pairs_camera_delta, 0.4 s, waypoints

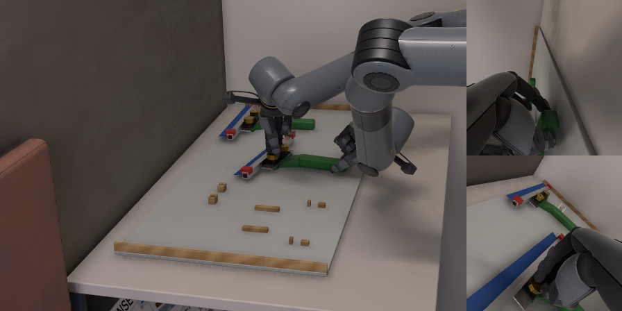R 86 -16 1699, 5 91 40, 17 -40 90, 0, tips 7 38 121, 24 48 121, 6 54 122, -13 42 58. L 226 16 1670, -59 57 57, -27 52 -81, 10, tips 14 -27 123, 25 -64 125, 6 -45 63, -14 -43 56. Camera 650, -5 -93 -36

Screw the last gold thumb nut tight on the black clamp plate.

R: position x=-3 y=-11 z=-3 rotation rx=-0.3 ry=-6.6 rz=-2.7 grip=+11 thumb thumb_x=+10 thumb_y=-5 thumb_z=+3 index index_x=+1 index_y=+12 index_z=+4 middle middle_x=+0 middle_y=+5 middle_z=+3 ring ring_x=+0 ring_y=-1 ring_z=+7 | L: position x=+0 y=+5 z=+2 rotation rx=-1.0 ry=+0.3 rz=+0.3 grip=-10 thumb thumb_x=+7 thumb_y=-28 thumb_z=-10 index index_x=-3 index_y=+29 index_z=-13 middle middle_x=+0 middle_y=+0 middle_z=+0 ring ring_x=+0 ring_y=+0 ring_z=+0
